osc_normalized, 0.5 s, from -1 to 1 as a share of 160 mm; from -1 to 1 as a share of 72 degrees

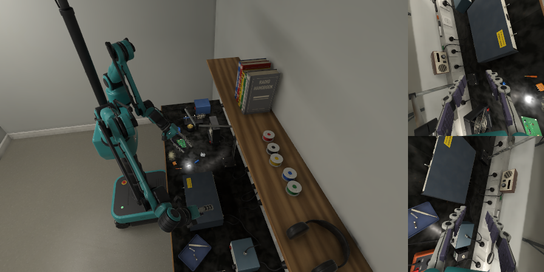R 472 -725 303, 59 38 -71, 77 0 64, 50. L 436 -292 275, 60 -37 -71, -77 0 -64, 50. Camera 379 -1183 1278, 13 69 -72, 98 -18 0

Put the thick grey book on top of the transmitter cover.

[0.043, 0.141, 0.219, 0.035, 0.010, -0.053, -0.13, 0.003, -0.002, -0.002, 0.000, 0.000, 0.000, 0.14]
